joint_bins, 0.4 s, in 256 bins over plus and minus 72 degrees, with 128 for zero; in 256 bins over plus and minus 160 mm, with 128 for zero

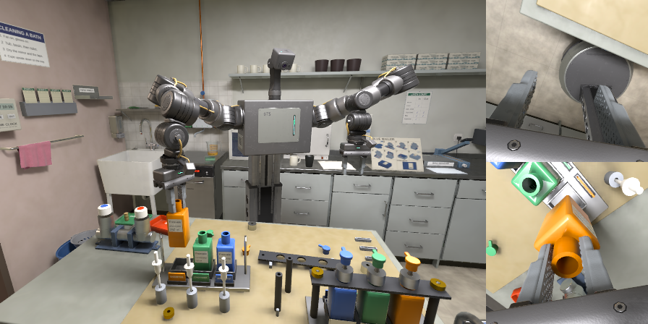R joints 116 43 -130 74 -74 24 73, 579 -470 252, 0 0 -100, 71 -70 -1, 26. L joints 123 35 -119 135 -65 13 -4, 399 236 261, 0 0 -100, -18 -98 0, 60. Torso joints 834. Base. Camera 1252 -407 553, -95 19 -25, 20 98 0

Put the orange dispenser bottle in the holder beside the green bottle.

118 129 130 128 135 122 130 44 128 128 128 128 128 128 128 139 128 128 128 128
